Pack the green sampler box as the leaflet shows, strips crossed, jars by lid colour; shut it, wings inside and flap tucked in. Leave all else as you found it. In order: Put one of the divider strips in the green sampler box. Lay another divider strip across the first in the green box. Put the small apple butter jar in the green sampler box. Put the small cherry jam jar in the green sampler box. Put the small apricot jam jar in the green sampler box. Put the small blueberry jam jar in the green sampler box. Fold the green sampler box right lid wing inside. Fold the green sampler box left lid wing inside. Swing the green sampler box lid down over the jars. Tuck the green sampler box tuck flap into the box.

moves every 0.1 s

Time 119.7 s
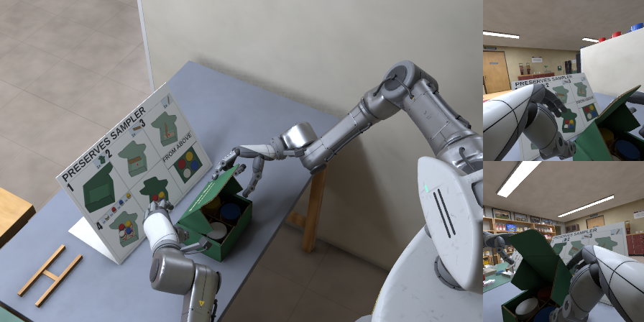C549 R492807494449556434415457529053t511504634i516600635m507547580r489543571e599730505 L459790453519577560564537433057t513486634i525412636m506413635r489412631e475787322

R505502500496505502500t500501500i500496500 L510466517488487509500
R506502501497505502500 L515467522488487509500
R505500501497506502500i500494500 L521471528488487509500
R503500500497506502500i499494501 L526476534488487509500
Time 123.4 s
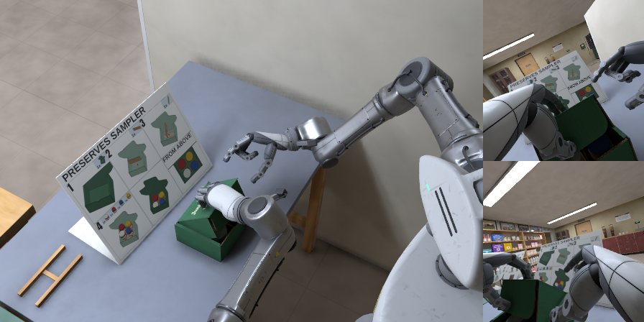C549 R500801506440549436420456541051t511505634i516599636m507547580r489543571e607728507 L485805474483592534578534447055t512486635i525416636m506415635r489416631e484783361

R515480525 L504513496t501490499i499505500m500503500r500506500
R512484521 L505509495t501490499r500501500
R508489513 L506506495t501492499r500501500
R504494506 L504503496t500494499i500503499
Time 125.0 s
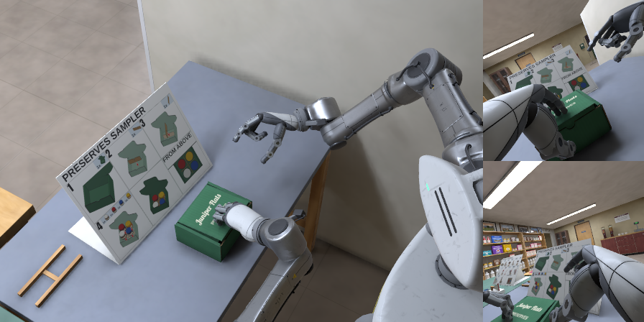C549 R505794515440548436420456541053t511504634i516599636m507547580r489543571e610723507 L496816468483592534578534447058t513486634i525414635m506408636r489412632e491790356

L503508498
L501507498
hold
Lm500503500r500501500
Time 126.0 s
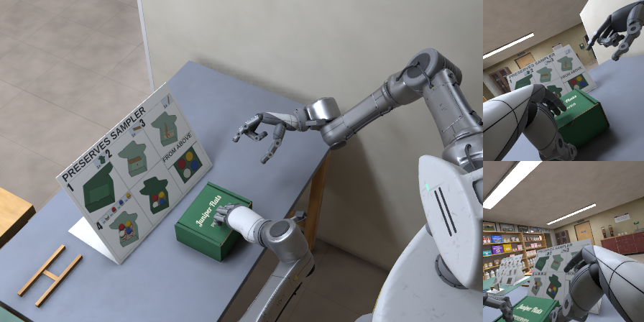C549 R505794515440548436420456541053t511504634i516599636m507547580r489543571e610723507 L497816467483592534578534447071t512492634i525406636m506405636r489404632e491790355

L491465486m501496500e484492498
L484465477e481493489
L479467471e480493482
L477470469e479493480
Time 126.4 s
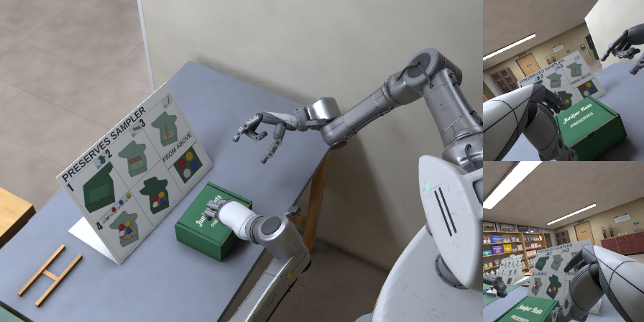C549 R505794515440548436420456541053t511504634i516599636m507547580r489543571e610723507 L491801459483592534578534447079t511497634i525402636m507401636r489401632e483787350

L479473472e481493481
L484479478e486494486
L489485485e490495491
L495493491
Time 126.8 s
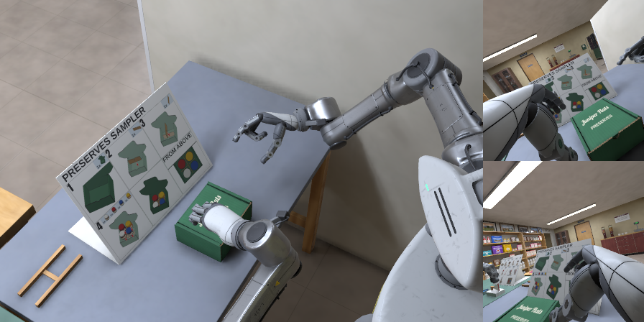C549 R505794515440548436420456541053t511504634i516599636m507547580r489543571e610723507 L484792450483592534578534447079t511497634i525402636m507401636r489400632e477785343

hold
hold
L500499499
hold
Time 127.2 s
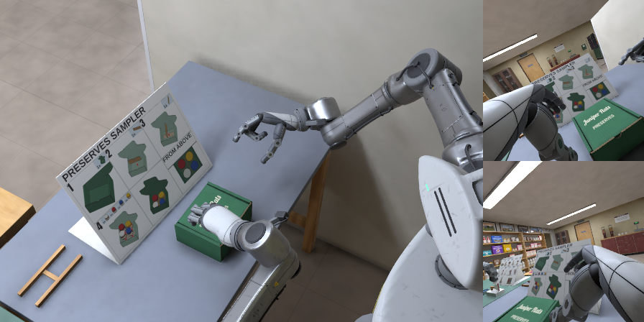C549 R505794515440548436420456541053t511504634i516599636m507547580r489543571e610723507 L484792449483592534578534447079t511497634i525402636m507401636r489400632e477785343

hold
hold
hold
hold
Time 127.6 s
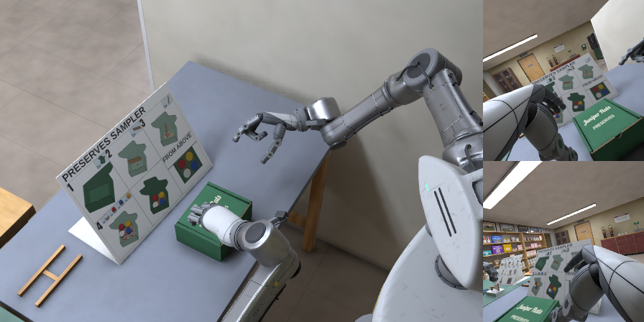C549 R505794515440548436420456541053t511504634i516599636m507547580r489543571e610723507 L484792449483592534578534447079t511497634i525402636m507401636r489400632e477785343

done
